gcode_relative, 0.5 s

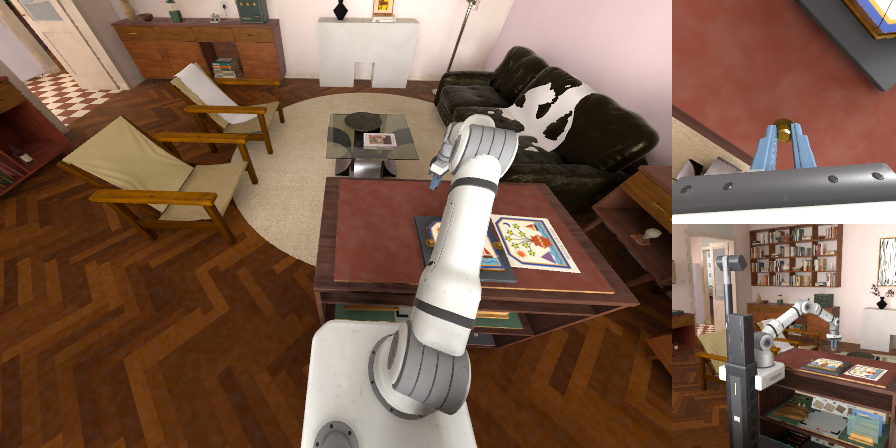R 721 -215 905, 1 0 -100, -72 70 0, 16. Base. Head 3 52. Camera -1 154 1530, 62 3 -78, 5 -100 0

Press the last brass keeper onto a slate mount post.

G91 G1 X-90.5 Y-37.2 Z-6.3 A0.0 B0.0 C0.0 S0.0
